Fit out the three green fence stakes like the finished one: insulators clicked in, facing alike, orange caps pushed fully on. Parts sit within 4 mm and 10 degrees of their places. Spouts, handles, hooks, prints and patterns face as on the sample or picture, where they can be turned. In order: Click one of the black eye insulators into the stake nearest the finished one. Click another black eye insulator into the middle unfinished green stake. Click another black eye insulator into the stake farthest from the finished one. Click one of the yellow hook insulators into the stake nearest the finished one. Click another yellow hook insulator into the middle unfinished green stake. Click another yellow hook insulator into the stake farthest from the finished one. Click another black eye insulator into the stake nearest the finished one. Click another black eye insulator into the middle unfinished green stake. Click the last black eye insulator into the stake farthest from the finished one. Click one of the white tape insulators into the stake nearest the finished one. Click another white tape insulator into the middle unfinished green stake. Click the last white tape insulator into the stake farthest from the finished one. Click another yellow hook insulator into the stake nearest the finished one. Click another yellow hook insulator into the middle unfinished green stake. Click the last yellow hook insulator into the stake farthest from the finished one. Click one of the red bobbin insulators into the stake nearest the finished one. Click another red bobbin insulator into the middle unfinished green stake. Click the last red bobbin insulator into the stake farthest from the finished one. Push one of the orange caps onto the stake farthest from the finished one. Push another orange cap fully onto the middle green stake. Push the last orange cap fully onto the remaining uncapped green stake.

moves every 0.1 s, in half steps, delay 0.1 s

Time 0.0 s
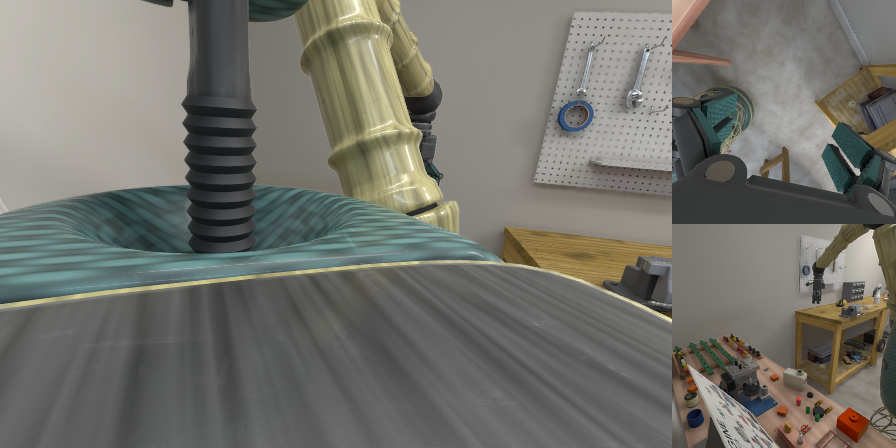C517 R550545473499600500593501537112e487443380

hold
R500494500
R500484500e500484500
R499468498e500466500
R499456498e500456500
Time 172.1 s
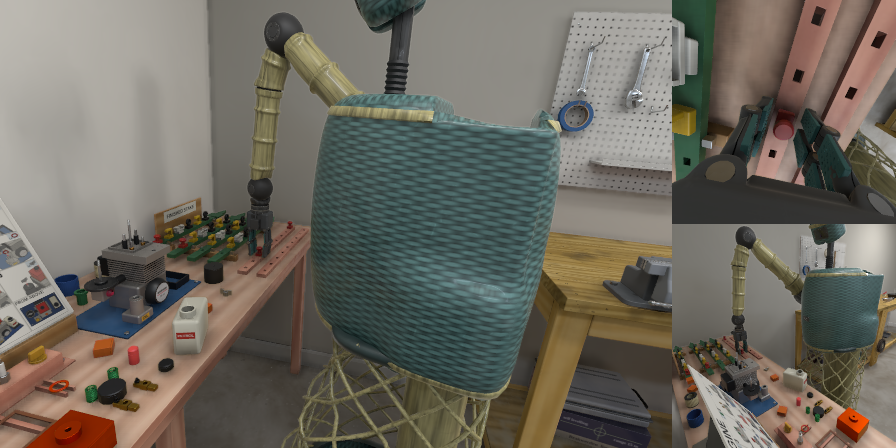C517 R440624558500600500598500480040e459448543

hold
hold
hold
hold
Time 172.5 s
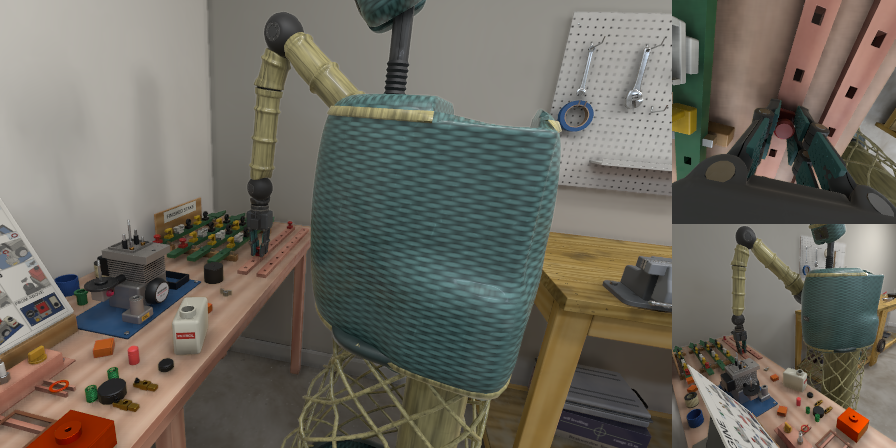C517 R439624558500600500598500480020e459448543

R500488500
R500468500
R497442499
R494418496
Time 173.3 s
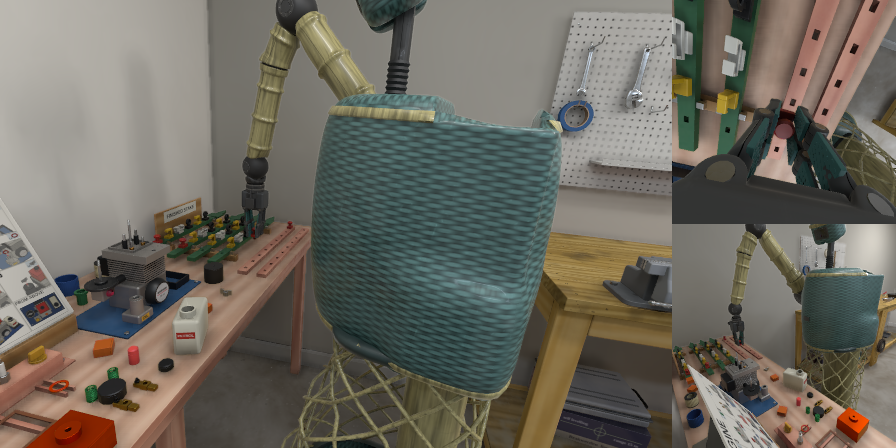C517 R433604557500600500598500480020e468434530

R397496478e461524465
R399500477e460528469
R401502476e459532472
R402508478e457536472
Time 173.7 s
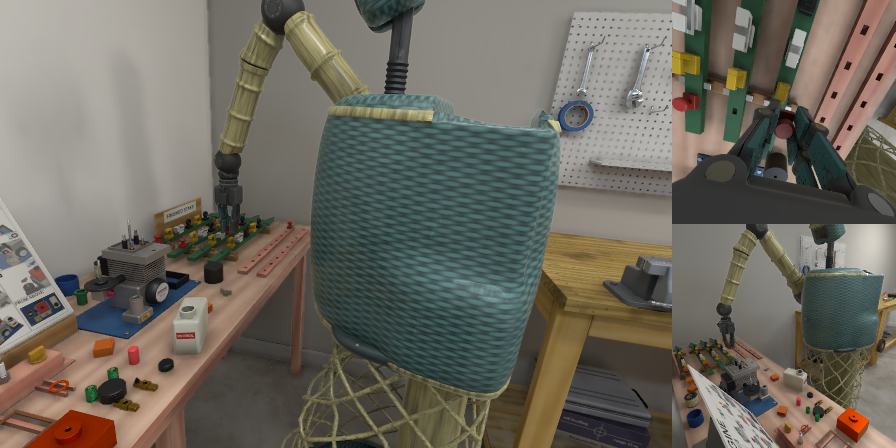C517 R411602552501600500598499480020e460438520

R415522480e456542481
R438540485e456546494
R463548491e463542504
R484544497e474534511
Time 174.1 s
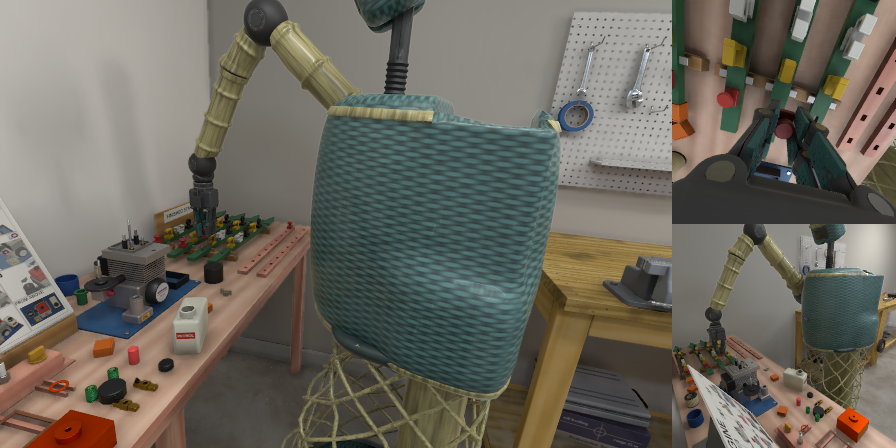C517 R393607548501600500598499480020e450447515

R498532501e485522511
R503518501e492510507
R502508499e497504503
Re501502502
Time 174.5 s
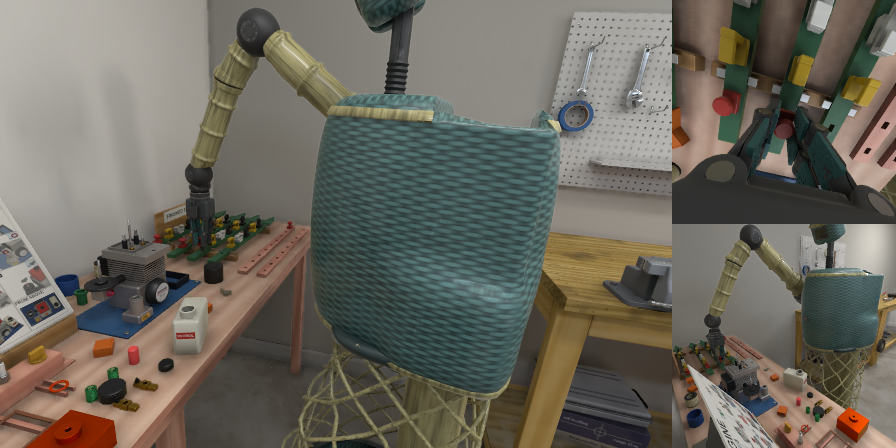C517 R391614548500600500598500480020e446453517

hold
hold
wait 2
R500502500
R502506499
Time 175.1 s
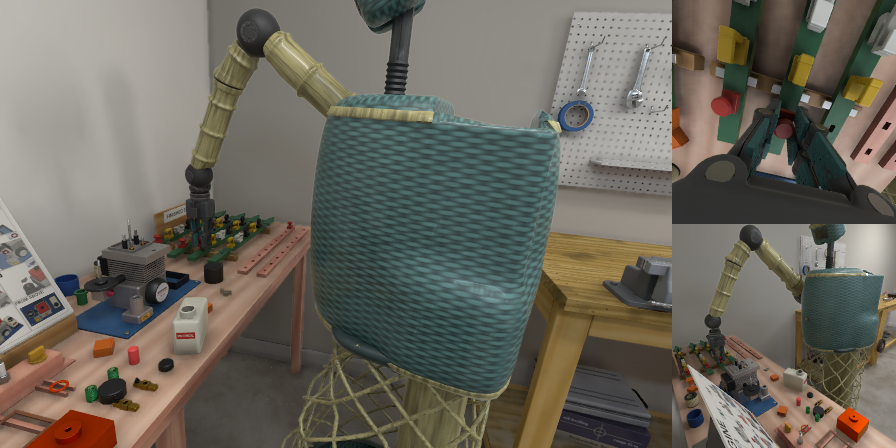C517 R391614547500600500598500480020e446453517

R502510499
R500512500
R500514500
R500516500
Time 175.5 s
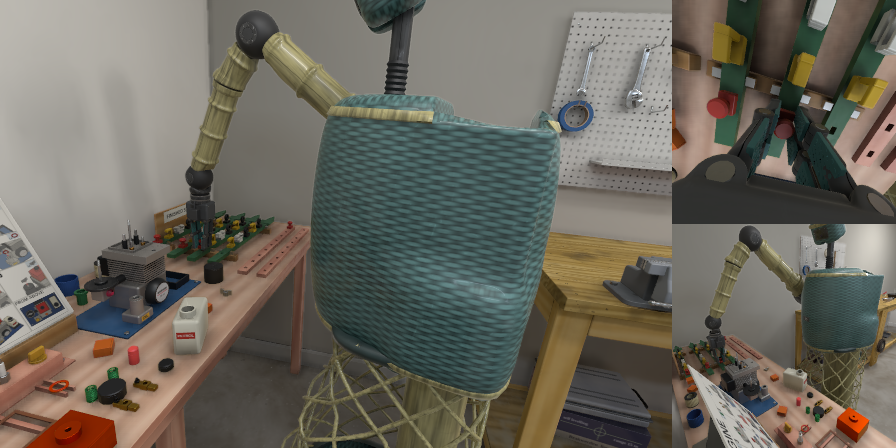C517 R391616547500600500598500480020e445454518

R500510500
R500504500
hold
hold
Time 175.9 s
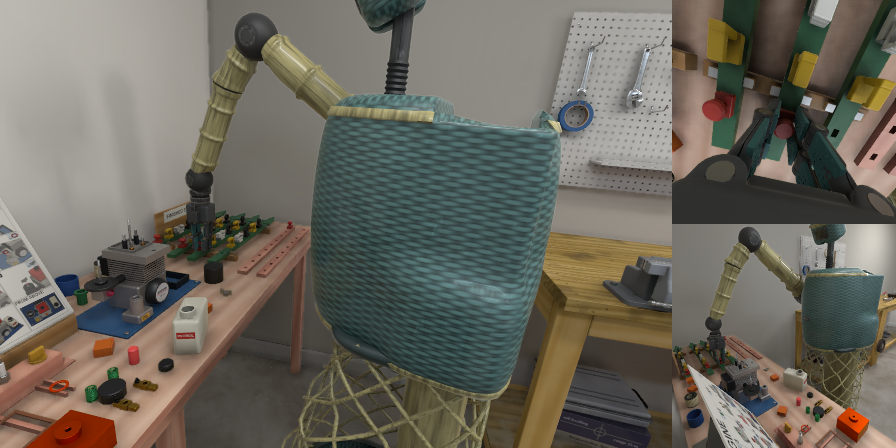C517 R391618547500600500598500480020e444455518

R500502500500500500516
R500498500
R500486500
R500472500
R502464499
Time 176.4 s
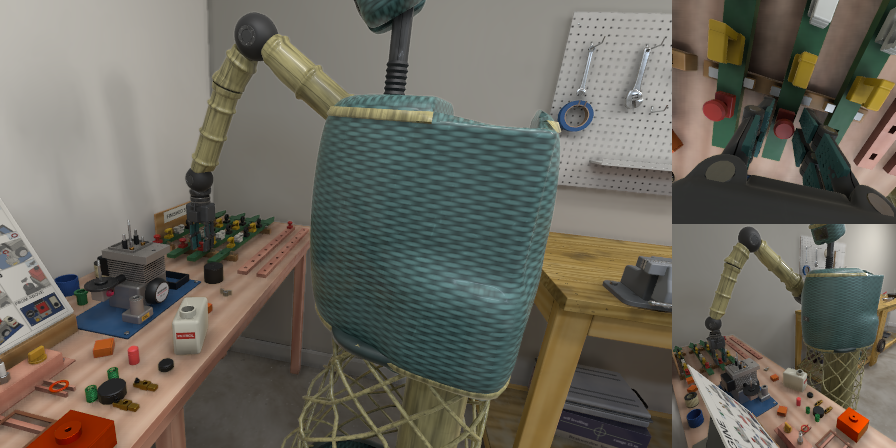C517 R391617547500600500598500480036e445454518

R501464497500500500484
R500476500
R500492500500500500478
R498502501
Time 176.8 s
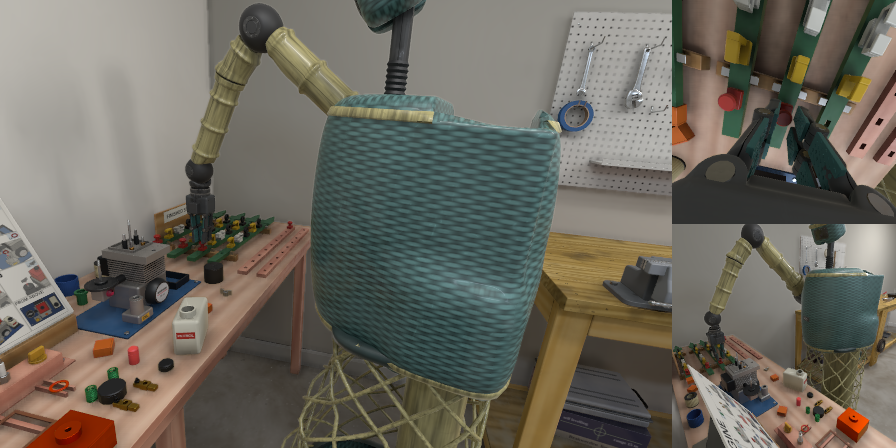C517 R392610547500600500598500480020e448450516

R500510500
R500522500
R499530498
R499538498
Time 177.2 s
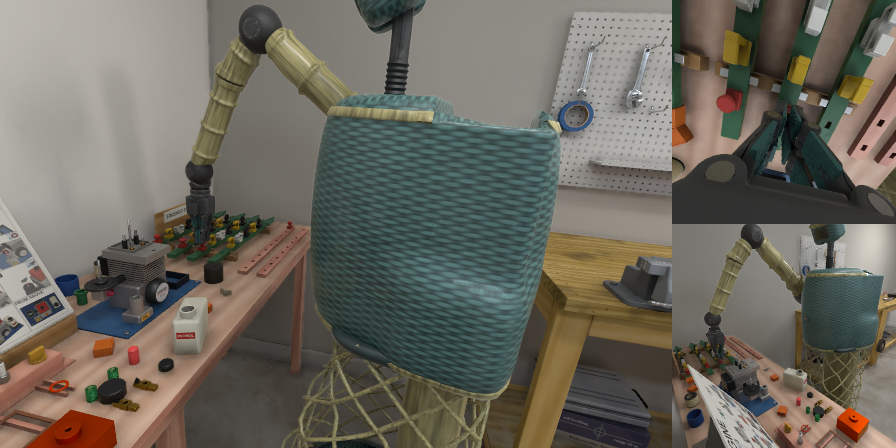C517 R391611547500600500598500480007e447451517

R500548500
R500550500
R500544500
R500520500
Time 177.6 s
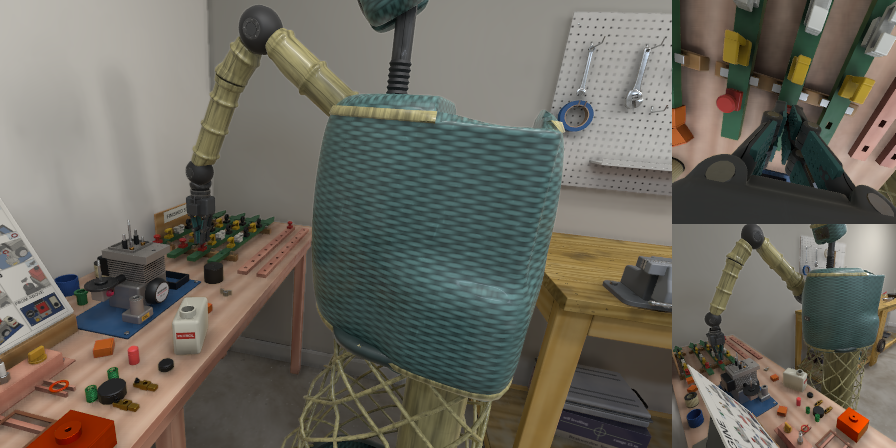C517 R391612547499600500598501479007e447452517

R500496500
R500490500
hold
hold
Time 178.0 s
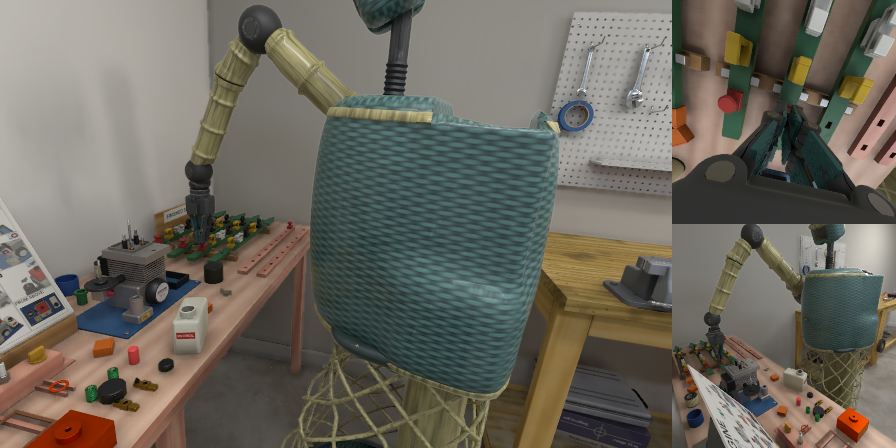C517 R391611548500600500598500480007e448451516

hold
hold
hold
R505478503500500500533
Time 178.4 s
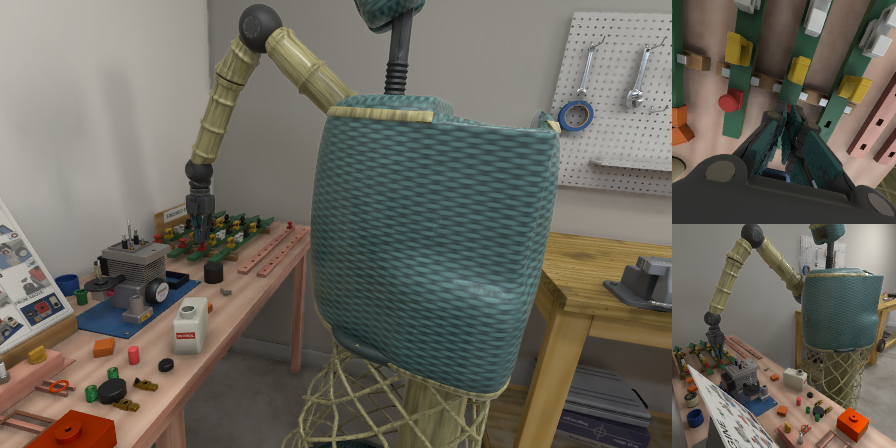C517 R391610548500600500598500480007e448450516

R511462513
R529466543
R550482572
R557494588
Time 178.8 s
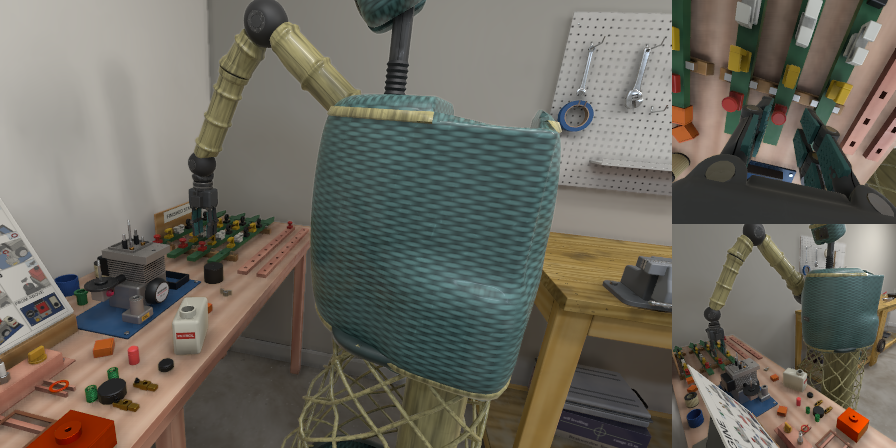C517 R395605551500600500598500480039e452446518

R560498590
R560498585
R560498585e534494569
R559500588e534496569
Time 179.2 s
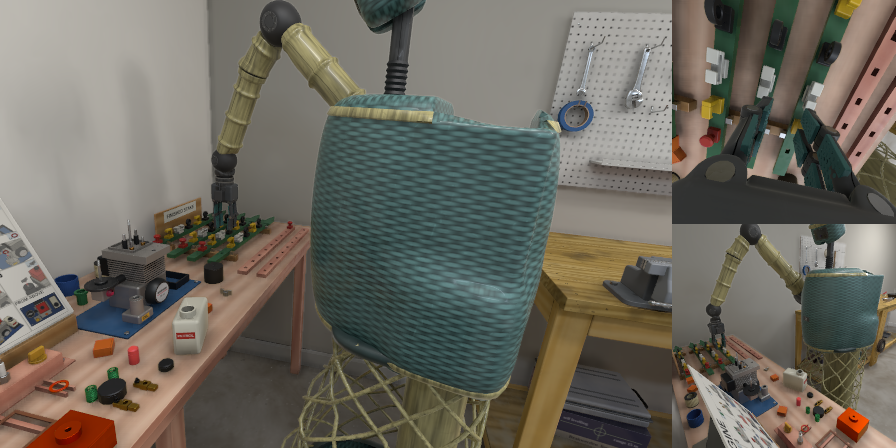C517 R407604571499600499598500480040e459443533

R560500590e535498566
R559500588e536500564
R561498587e538502561
R561498587e539502559
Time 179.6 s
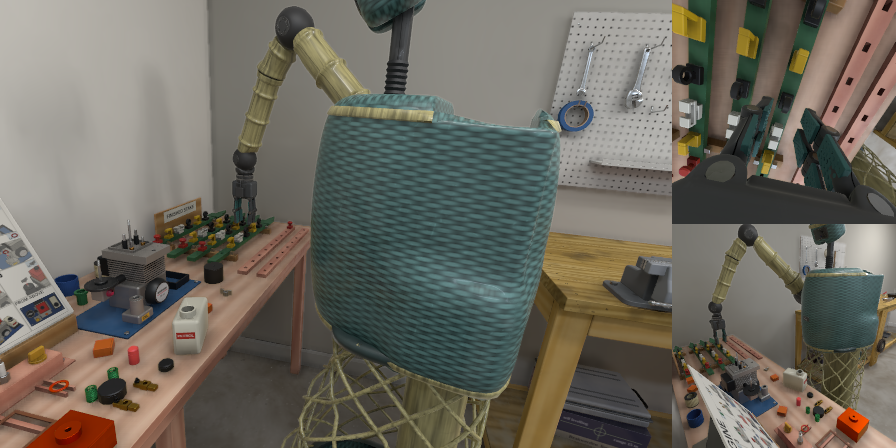C517 R420604590499600499598500480040e467442549

R559500588e539504559
R559500588e541506558
R559498588e542508555
R559498588e543510553
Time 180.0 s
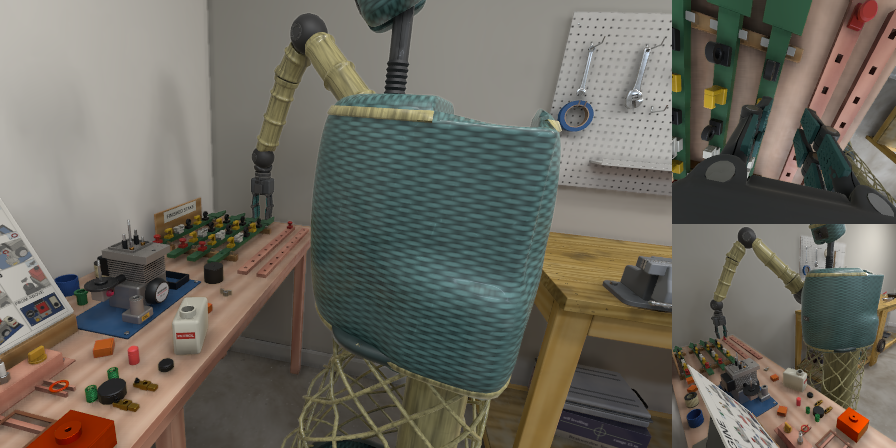C517 R434604609499600499598500480040e477443562

R559500588e543510553
R560502585e543512553
R559506586e543516553
R554524579e534530556
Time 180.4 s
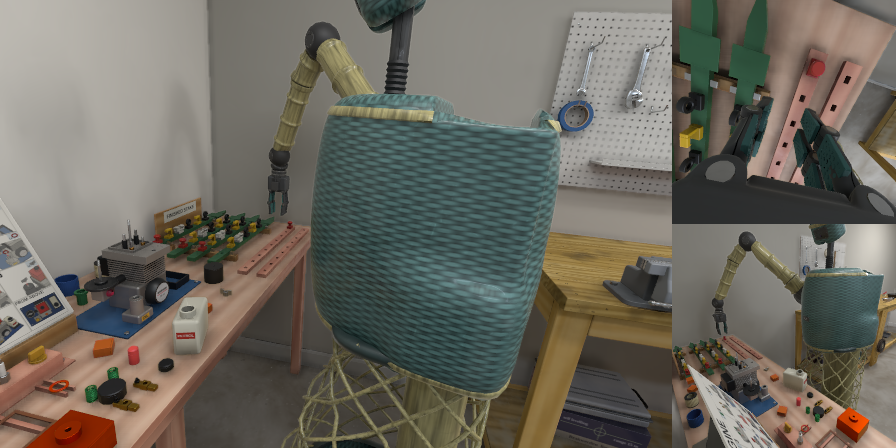C517 R447604629500600499598500480040e487445575

R546546567e521544556
R527566542e501552548
R510572518e487552538
R501560502e481542525
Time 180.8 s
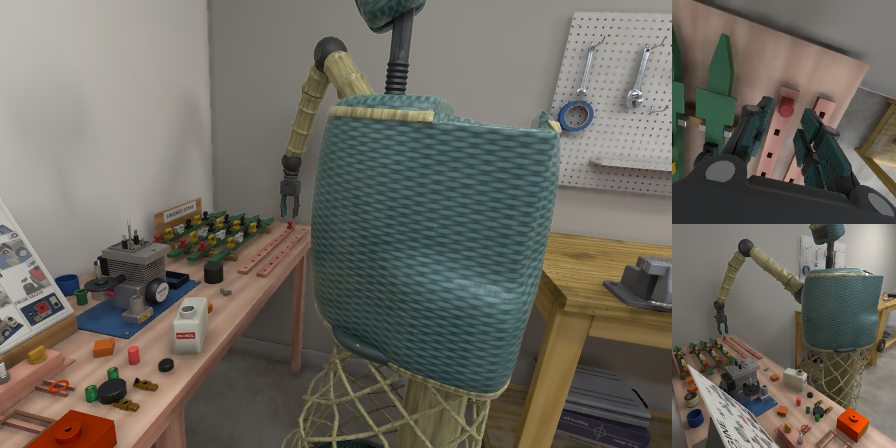C517 R456611642500600499598500480040e492454587

R501544496e484530516
R499524496e492518509
R499510498
R499502498
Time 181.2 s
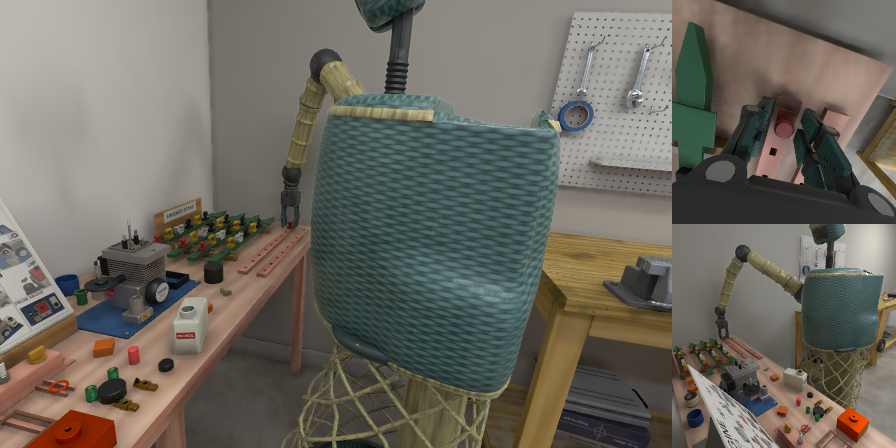C517 R457624643500600500598500479040e489462591

R499500498
hold
hold
hold
R500500500500500500460
